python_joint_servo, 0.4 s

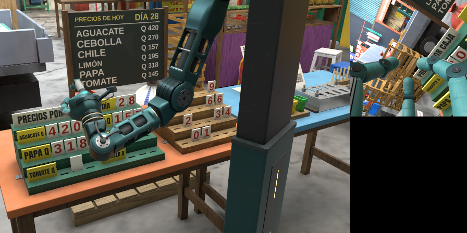R joints -74 19 57 -128 -105 -83, 397 282 319, 92 -39 -1, -1 1 -100, 31, tips 0 -26 152, 20 12 152, -20 11 152. Torso joints 827. Base. Camera -473 965 709, 53 -75 -39, -81 -59 2
arm.servo_j([-1.298, 0.328, 0.990, -2.229, -1.833, -1.452])
arm.gripper.move(0.031)
arm.move_thumb(0.000, -0.026, 0.152)
arm.move_index(0.020, 0.012, 0.152)
arm.move_middle(-0.020, 0.011, 0.152)
torso.move(0.827)
base.move(0.000, 0.000, 0.000)

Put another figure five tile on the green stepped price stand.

arm.gripper.move(0.020)
arm.move_thumb(0.000, -0.021, 0.151)
arm.move_index(0.013, 0.008, 0.150)
arm.move_middle(-0.014, 0.008, 0.150)
